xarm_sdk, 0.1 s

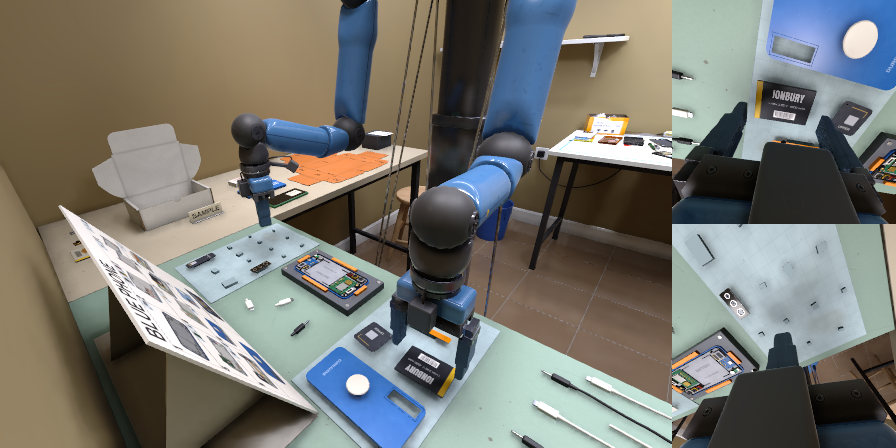R 451 -219 892, 0 1 -100, -34 -94 0, 0. L 501 278 851, 0 0 -100, 7 -100 0, 90. Base. Camera 834 442 1252, -61 -64 -46, -70 71 -6
right.set_servo_cartesian([451.1, -219.1, 892.4, -179.7, 0.2, -19.8])
right.set_gripper_position(0)
left.set_servo_cartesian([500.6, 277.6, 850.7, 179.8, 0.2, 4.2])
left.set_gripper_position(818)
base.move(0.0, 0.0, 0.0)

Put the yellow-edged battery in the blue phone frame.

right.set_servo_cartesian([451.4, -269.4, 898.1, -179.8, 0.2, -6.3])
left.set_servo_cartesian([500.5, 277.6, 850.8, 179.9, 0.2, 4.2])
